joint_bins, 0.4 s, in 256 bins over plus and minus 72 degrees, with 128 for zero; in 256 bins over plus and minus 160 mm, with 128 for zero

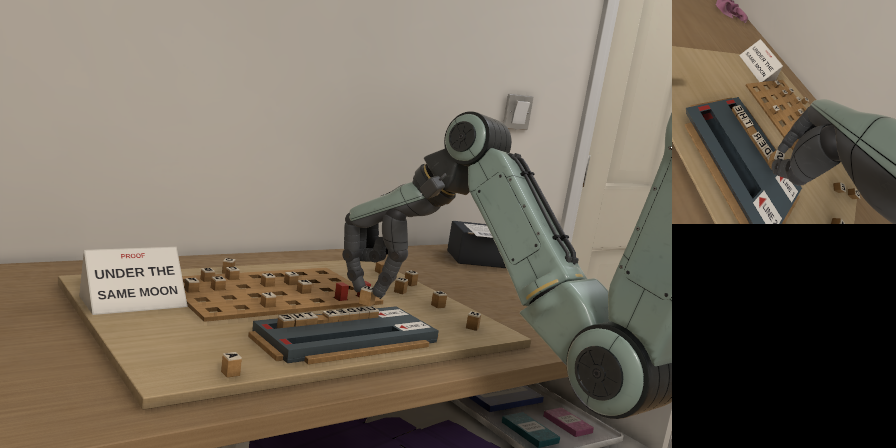R joints 4 4 130 13 -98 -16, 529 36 90, 0 0 -100, 95 32 0, 4, tips 19 38 149, 21 70 150, 8 53 81, -14 49 72. Torso joints 661. Camera -211 729 398, 75 -62 -22, -61 -78 12

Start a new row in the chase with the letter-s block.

113 114 140 93 131 170 0 128 128 128 128 128 128 128 129 124 128 129 125 128
